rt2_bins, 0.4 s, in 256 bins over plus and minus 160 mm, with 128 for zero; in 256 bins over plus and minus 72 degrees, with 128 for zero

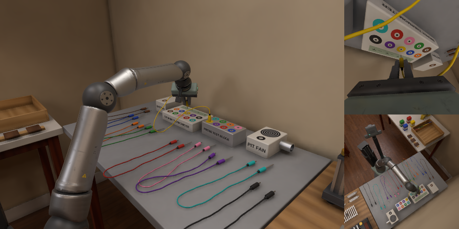R 725 30 106, 56 23 -80, -38 93 0, 12. Base. Camera -184 -533 469, 76 54 -37, 57 -82 -3

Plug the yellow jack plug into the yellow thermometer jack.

0 130 128 117 128 130 128 255 128 128 128
